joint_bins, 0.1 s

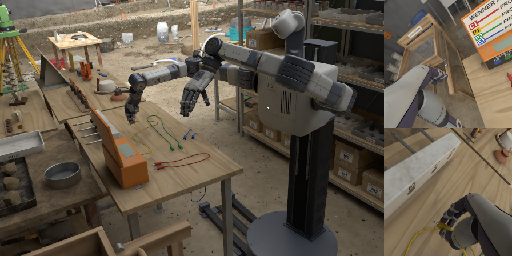R joints 88 86 -90 80 66 -84 91, 458 -671 872, 8 22 -97, -5 -97 -23, 7, tips 15 34 124, 23 56 126, 5 57 124, -10 43 56, -22 42 51. L joints 120 6 -86 93 83 -93 87, 491 -95 1108, 0 0 -100, -100 0 0, 96, tips 15 12 123, 21 -106 124, 4 -106 125, -13 -107 122, -28 -104 102. Torso joints 598. Base. Camera 1257 889 1600, -55 -73 -42, -78 63 -7

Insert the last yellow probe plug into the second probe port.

126 127 127 123 130 130 131 0 128 128 128 128 128 128 128 128 128 128 128 128 128 128 128 128 128 128 128 128 128 128 255 128 128 128 128 128 128 128 128 128 128 128 128 128 128 128 128 128 128 128
